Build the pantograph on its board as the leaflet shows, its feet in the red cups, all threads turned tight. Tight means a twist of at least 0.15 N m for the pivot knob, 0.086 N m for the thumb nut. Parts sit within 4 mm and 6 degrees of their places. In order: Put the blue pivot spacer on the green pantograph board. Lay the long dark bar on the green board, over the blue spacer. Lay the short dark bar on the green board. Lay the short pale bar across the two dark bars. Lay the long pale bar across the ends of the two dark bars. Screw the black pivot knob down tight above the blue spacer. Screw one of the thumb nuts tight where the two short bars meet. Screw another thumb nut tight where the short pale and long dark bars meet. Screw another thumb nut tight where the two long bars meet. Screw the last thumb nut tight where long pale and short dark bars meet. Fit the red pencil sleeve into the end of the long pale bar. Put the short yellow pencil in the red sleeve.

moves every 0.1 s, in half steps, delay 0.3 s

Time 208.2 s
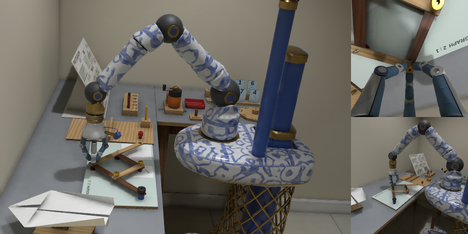C524 R447700601500600499415500447013t500486646i513508646m487507646e503583623

R500500500500612502500
R500500500500612500500
R500500502500610500500
R500500502500610500500
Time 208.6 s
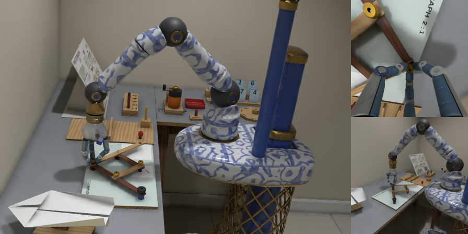C524 R447700601500600500404500528013t500486646i513508646m487507646e506584615

R500500502502612500500
R500500502502612500500
R500500502502612502500
R500500502500612502500
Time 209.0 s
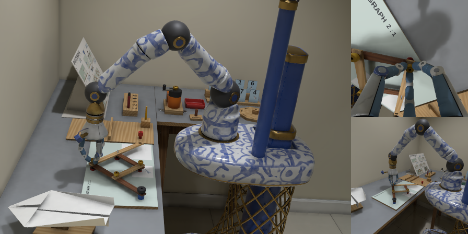C524 R447700601500600499456501590013t500486647i513508646m488507646e508585608

R500500502500612500500
R500500502500610500500
R500500502502610500500
R502500502502612500500
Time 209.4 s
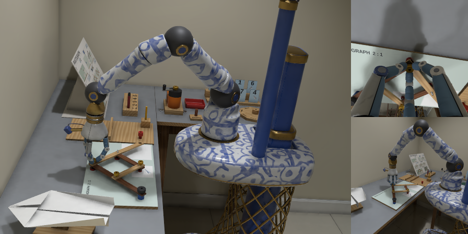C524 R447700601500600499538501592013t500486647i513507646m487507646e511588601

R502500502500612500500
R502500502500604502500
R502500502500566500500
hold
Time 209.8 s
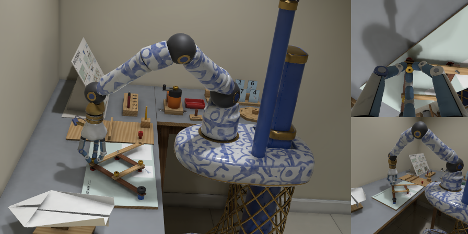C524 R447700601500600500594500534013t500486647i513508646m487507646e513592594

hold
hold
Rt500506498i494496497m507496497
Rt500501500i499500500m501500500
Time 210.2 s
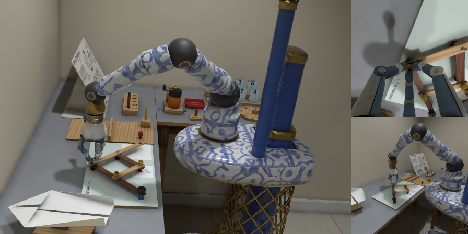C524 R447700601500600499600500494013t500486647i512508646m487507646e514594590

Rt500499500i501501500m499500500
Rt500499500i501501500m499501500
R500502500500500500500t500498499i502501499m498501499
R500500500t500498499i502501499m498502499
Rt500495499i504502500m496503500
Rt500496500m497502501
Ri503501501
hold
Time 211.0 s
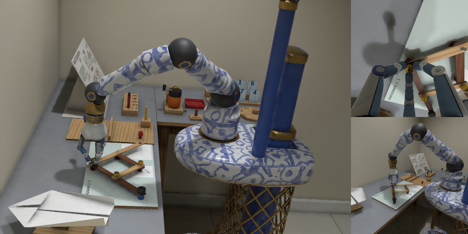C524 R447700601500600499600500495019t500482647i515509646m484508646e514594590

R500500500500474500500
R500500500500428500500
R500498502500396500500
R500498500500386500500
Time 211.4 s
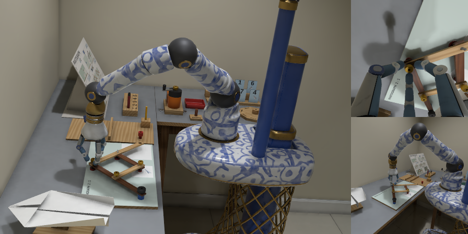C524 R447700601500600499600500495026t500479647i518510647m481510647e514594590

R500498500500384500500
R500498500500384500500e492486528
R500498500500384500500
R500500500500384500500
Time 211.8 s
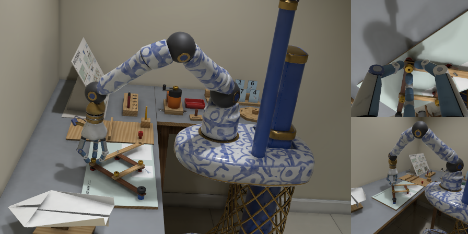C524 R447700601500600500581500558027t500478647i518510647m481510647e512590596

R500500502500384498500
R500500502500384498500
R500500500500384500500
R500500500500384500500
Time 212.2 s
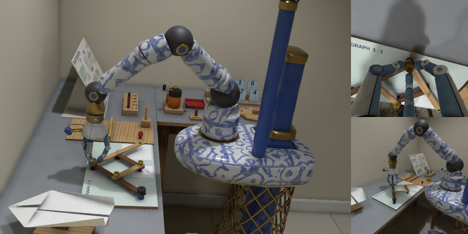C524 R447700601500600500508500600027t500478647i518510647m481510647e510587602

R500498500500386500500
R500498500498384500500
R502500500500384498500
R500500500500386498500
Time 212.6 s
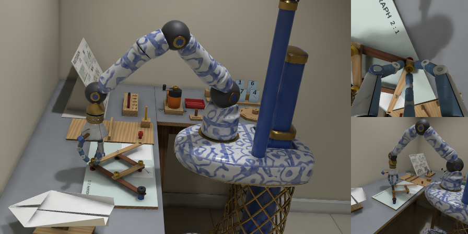C524 R447700601500600500429500570027t500478647i518510647m481510647e508585610

R500500498500384500500
R500500500500384500500
R500500500500386500500
R500500500500384498500
